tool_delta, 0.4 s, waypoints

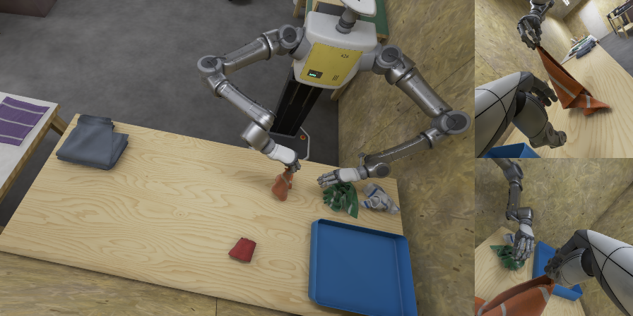R 283 833 354, 37 91 -18, 83 -41 -37, 0, tips 18 49 132, 26 55 136, 7 60 135, -12 51 132. L 507 996 355, -44 89 -9, 88 45 17, 60, tips 12 -13 134, 25 -88 136, 6 -89 135, -11 -89 131. Base. Camera 1150, 7 90 42, 100 -8 0

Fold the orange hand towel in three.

R497535439491498504500t505537476i493475487m499486494r500501500 L506504483505499498499t500500500i500500500m500500500r500500500
